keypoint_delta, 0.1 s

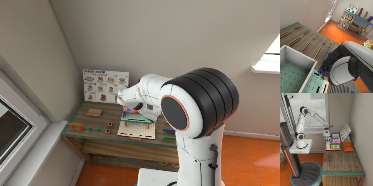R 76 672 470, 2 98 20, 100 0 -10, 0, tips 21 55 176, 33 77 178, 10 76 178, -14 61 79, -31 59 72. Base. Camera 1615, 0 70 72, 100 0 0

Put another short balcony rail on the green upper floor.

R500504507505501498496501499t500518494i498491496m498490495r500500500l501500500 B500500500
